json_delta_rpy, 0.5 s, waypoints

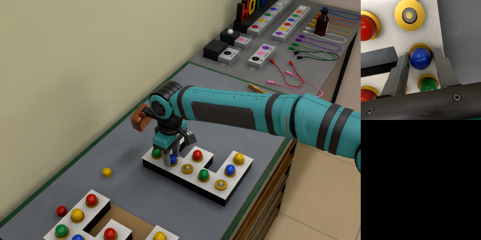R 826 -1 74, 0 0 -100, -7 100 0, 37. Camera 309 613 927, 46 -59 -66, -80 -60 -2

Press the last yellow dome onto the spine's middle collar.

{"arm": {"position": {"x": 4.2, "y": 3.2, "z": 35.7}, "rotation": {"roll": 0.0, "pitch": -0.4, "yaw": 0.1}}}
